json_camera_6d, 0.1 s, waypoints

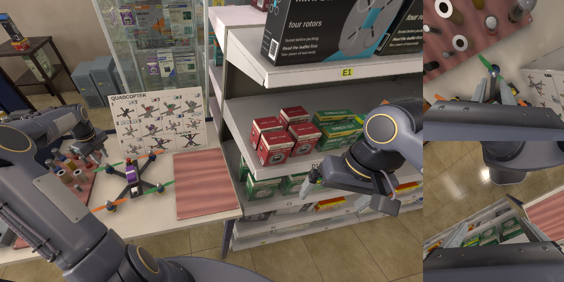R 275 134 423, 0 70 71, -97 -16 16, 110. L -456 70 761, 0 70 72, 38 -66 64, 28. Base. Camera 701, 0 -70 -72
{"right": {"position": [0.275, 0.134, 0.423], "rotation": [-0.226, 0.696, -0.681, -0.974, -0.162, 0.158], "gripper": 0.110}, "left": {"position": [-0.456, 0.070, 0.761], "rotation": [-0.925, -0.273, 0.266, 0.381, -0.663, 0.644], "gripper": 0.028}, "base": [0.000, 0.000, 0.000]}

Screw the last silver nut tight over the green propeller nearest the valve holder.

{"right": {"position": [0.276, 0.134, 0.423], "rotation": [-0.226, 0.697, -0.680, -0.974, -0.162, 0.158], "gripper": 0.110}, "left": {"position": [-0.447, 0.048, 0.726], "rotation": [-0.931, -0.262, 0.256, 0.366, -0.667, 0.649], "gripper": 0.028}, "base": [0.001, 0.000, 0.000]}
